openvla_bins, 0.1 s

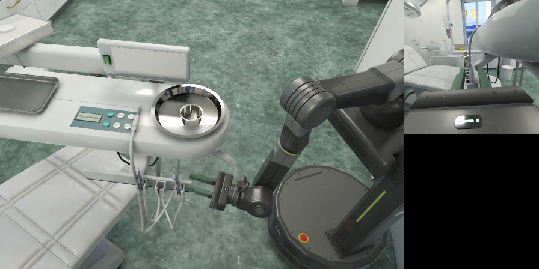R -33 151 988, -96 -27 7, 26 -76 60, 30. Camera 1663, 2 -64 -77

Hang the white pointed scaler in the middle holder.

128 128 128 128 128 128 69
